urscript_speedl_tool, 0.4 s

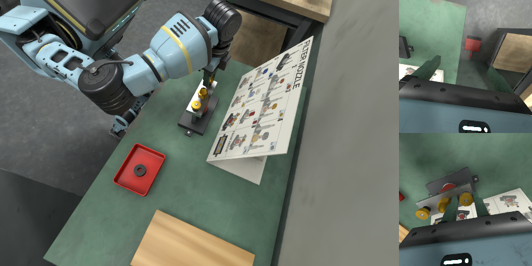R 86 514 449, 0 100 0, 51 0 86, 35. L 145 454 743, 0 100 0, 43 0 90, 110. Base. Camera 650, 9 90 43, 99 -10 0

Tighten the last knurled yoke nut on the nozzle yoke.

speedl(in_tool([0.000, 0.000, 0.001, 0.00, 0.00, 0.69]), a=5) # right
rq_move(210) # right
speedl(in_tool([0.000, 0.000, 0.000, 0.00, 0.00, 0.00]), a=5) # left
rq_move(0) # left
set_base([0.000, 0.000, 0.000])
